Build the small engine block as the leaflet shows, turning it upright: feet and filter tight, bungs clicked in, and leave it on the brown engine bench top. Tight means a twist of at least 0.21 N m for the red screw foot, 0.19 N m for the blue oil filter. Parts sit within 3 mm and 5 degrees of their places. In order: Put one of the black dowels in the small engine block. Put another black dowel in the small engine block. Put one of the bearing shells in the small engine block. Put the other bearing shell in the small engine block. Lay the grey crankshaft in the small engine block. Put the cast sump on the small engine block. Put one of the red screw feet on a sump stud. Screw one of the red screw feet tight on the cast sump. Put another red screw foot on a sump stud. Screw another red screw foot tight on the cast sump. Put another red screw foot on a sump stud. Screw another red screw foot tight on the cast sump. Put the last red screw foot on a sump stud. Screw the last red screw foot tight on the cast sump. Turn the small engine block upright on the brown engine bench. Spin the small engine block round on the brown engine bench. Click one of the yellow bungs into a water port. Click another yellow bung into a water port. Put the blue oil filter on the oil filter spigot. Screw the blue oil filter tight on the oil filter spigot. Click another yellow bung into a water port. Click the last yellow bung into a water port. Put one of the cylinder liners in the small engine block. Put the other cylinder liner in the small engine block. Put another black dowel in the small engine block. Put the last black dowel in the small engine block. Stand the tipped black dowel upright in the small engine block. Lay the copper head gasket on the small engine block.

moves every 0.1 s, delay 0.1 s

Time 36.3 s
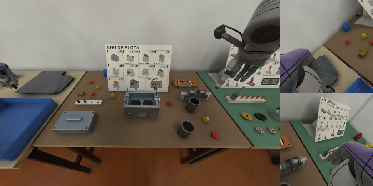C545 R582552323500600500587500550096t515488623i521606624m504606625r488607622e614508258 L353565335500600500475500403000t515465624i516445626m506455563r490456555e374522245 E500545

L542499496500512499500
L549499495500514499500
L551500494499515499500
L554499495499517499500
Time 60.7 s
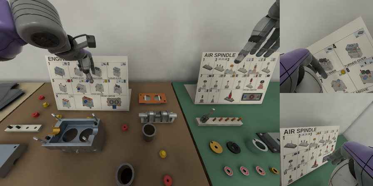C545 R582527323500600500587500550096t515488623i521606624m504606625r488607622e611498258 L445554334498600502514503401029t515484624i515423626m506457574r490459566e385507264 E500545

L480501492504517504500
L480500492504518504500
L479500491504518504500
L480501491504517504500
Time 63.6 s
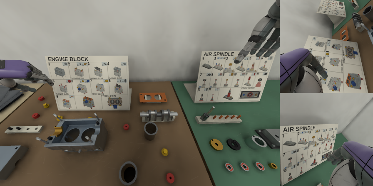C545 R582527323500600500587500550096t515488623i521606624m504606625r488607622e611498259 L404555319496592538411514457029t515484624i515423626m506457574r490459566e372531223 E500545

B494521486
L500500499501500500500 B494524484
B493526482
B492529480
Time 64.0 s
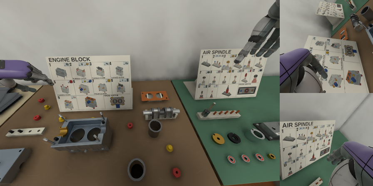C545 R582527323500600500587500550096t515488623i521606624m504606625r488607622e611498259 L404555319496592539411515457029t515484624i515423626m506457574r490459566e372531222 E500545

B491531478
B491532478
B491535476
B491536475
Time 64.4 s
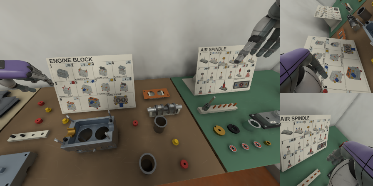C545 R582527323500600500587500550096t515488623i521606624m504606625r487607622e610498258 L404555319496592539411515457029t515484624i515423626m506457574r490459566e371531222 E500545

B490538474
B490538474
B490540473
B489540472
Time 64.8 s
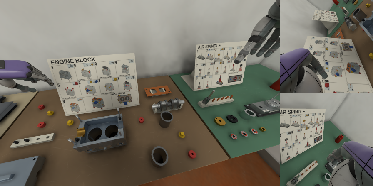C545 R582527323500600500587500550096t515488623i521606624m504606625r487607622e612498260 L404555319496592539411515457029t515484624i515423626m506457574r490459566e373531222 E500545

B489540473
B489541473
B490541472
B490540472
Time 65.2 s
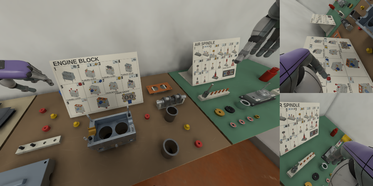C545 R582527323500600500587500550096t515488623i521606624m504606625r487607622e610498258 L404555319496592539411515457029t515484624i515423626m506457574r490459566e371531222 E500545

B490539473
B490538474
B490537474
B490536476
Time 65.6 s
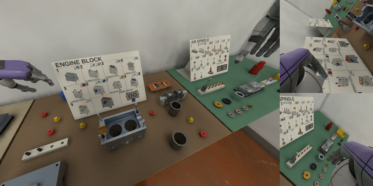C545 R582527323500600500587500550096t515488623i521606624m504606625r488607622e611498258 L404555319497592539411515457029t515484624i515423626m506457574r490459566e371531222 E500545

B490535477
B491533478
B492530479
L501500501 B493528480
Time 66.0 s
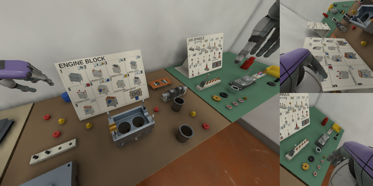C545 R582527323500600500587500550096t515488623i521606624m504606625r487607622e612498259 L404555319497592539411515457029t515484624i515423626m506457574r490459566e373531222 E500545

B493525482
B494523484
B494520486
B495518488
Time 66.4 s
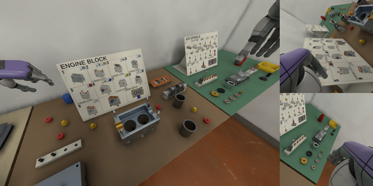C545 R582527323500600500587500550096t515488623i521606624m504606625r488607622e611498258 L404555319497592539411515457029t515484624i515423626m506457574r490459566e371531223 E500545

B496515491
B497512492
B498508494
B498505496
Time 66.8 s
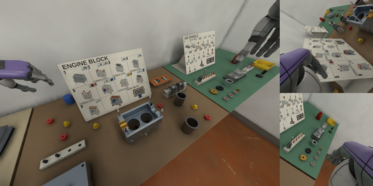C545 R582527323500600500587500550096t515488623i521606624m504606625r487607622e611498258 L404555319497592539411515457029t515484624i515423626m506457574r490459566e372531222 E500545

hold
hold
hold
hold
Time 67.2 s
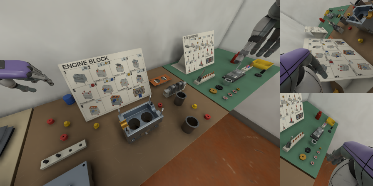C545 R582527323500600500587500550096t515488623i521606624m504606625r488607622e611498258 L404555319497592539411515457029t515484624i515423626m506457574r490459566e371531223 E500545

L497504504
L493508509
L488515518
L484521525
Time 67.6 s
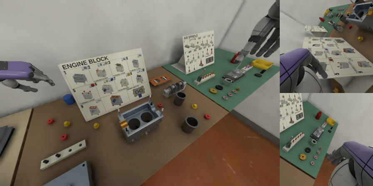C545 R582527323500600500587500550096t515488623i521606624m504606625r488607622e611498258 L402557322497592539411515457029t515484624i515423626m506457574r490459566e371530224 E500545

L481525529499500499500
L479526531
L480527531
L482526530
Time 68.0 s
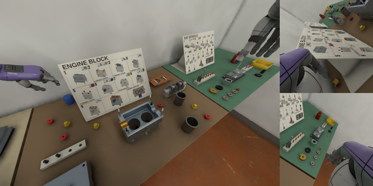C545 R582527323500600500587500550096t515488623i521606624m504606625r488607622e611498258 L394568334498593538411515457029t515484624i515423626m506457574r490459566e372527234 E500545

L487526530
L494525529500500500500
L502524527
L508522525
